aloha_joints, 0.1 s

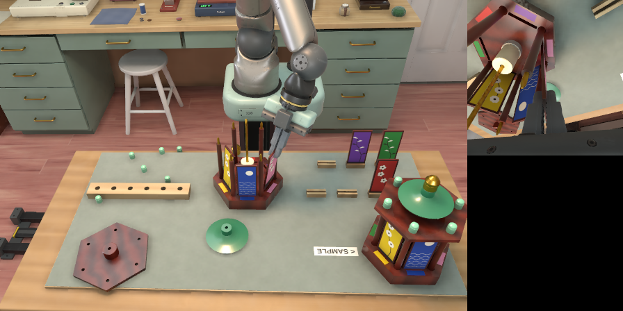R joints 15 14 36 124 -44 45 -100, 469 47 174, 25 -30 -92, 49 86 -15, 3. Torso joints 518. Camera 1188 8 820, -74 -6 -67, -5 100 -4
[0.265, 0.248, 0.622, 2.170, -0.775, 0.782, -1.749, 0.03, 0.518]

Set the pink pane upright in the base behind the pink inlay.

[0.262, 0.269, 0.620, 2.159, -0.775, 0.785, -1.750, 0.00, 0.518]
